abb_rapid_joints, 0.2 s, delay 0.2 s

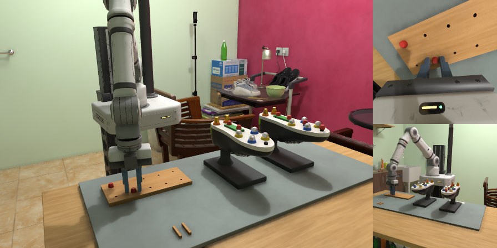R joints 21 45 105 0 30 -2, 549 -188 40, -1 1 -100, 33 94 0, 23. Torso joints 541. Base. Camera 1236 -423 445, -82 49 -30, 52 85 -2
MoveAbsJ [21.1,45.2,105.4,0.4,29.9,-2.1], vmax, fine, tool0;
g_MoveTo 23.2;
Set_torso [541.1];
Set_base [0.0,0.0,0.0];

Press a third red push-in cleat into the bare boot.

MoveAbsJ [21.1,45.5,105.2,0.4,29.8,-2.1], vmax, fine, tool0;
g_MoveTo 0.2;
Set_base [0.1,0.0,0.0];
